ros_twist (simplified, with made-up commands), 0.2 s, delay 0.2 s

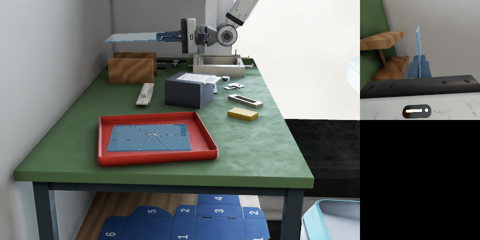R 828 28 153, 100 6 -5, 5 0 100, 3. Base. Camera 611 1506 402, 9 -93 -34, -99 -10 0

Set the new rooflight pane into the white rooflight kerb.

twist: {linear: {x: 0.000, y: 0.000, z: 0.003}, angular: {x: 0.02, y: -0.02, z: 0.00}}
gripper: {position: 0.000}
cmd_vel: {linear: {x: 0.000, y: 0.000}, angular: {z: 0.00}}
